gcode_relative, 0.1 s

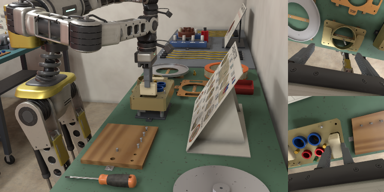R 428 -74 152, 0 0 -100, 1 -100 0, 27. L 355 323 213, 1 0 -100, 2 -100 0, 110. Base. Camera 693 -1163 529, -24 90 -36, 97 24 -4

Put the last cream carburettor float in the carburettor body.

T1 G91 G1 X-0.7 Y-0.9 Z-2.0 A0.0 B0.0 C0.0 S23.6
